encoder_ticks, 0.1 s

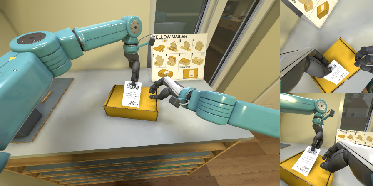R joints 85 34 -82 125 26 -53 103, 488 50 1018, 11 68 -72, 94 16 30, 9, tips 15 35 124, 21 59 126, 4 59 125. L joints 109 22 -92 62 103 -101 48, 535 144 1017, -70 -8 -71, -70 -8 71, 0, tips 15 -40 123, 21 -52 125, 4 -51 124. Torso joints 255. Base. Head 14 43. Camera 170 21 1315, 71 18 -68, 25 -97 0
3021,2439,1117,3466,2347,1449,3225,9,15,35,124,21,59,126,4,59,125,3293,2293,998,2754,3223,901,2597,0,15,-40,123,21,-52,125,4,-51,124,255,0,0,2048,2212,2536

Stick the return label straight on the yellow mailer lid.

3021,2439,1117,3466,2347,1450,3225,10,15,35,124,21,59,125,4,59,125,3285,2286,996,2737,3217,906,2591,0,15,-50,120,20,-46,122,4,-46,122,255,0,0,2048,2212,2536
